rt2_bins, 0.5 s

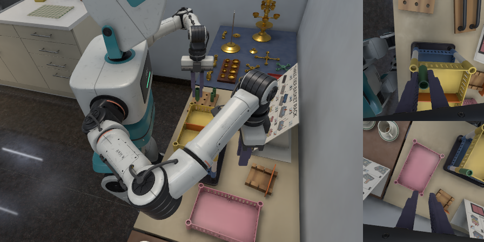R 450 -290 382, 0 0 -100, 0 100 0, 24. L 326 120 275, -1 -20 -98, 100 -7 0, 19. Base. Camera 316 -692 969, -6 68 -73, 100 3 -5

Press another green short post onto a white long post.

0 128 128 128 128 128 128 208 94 41 137 127 129 61 254 128 128 128
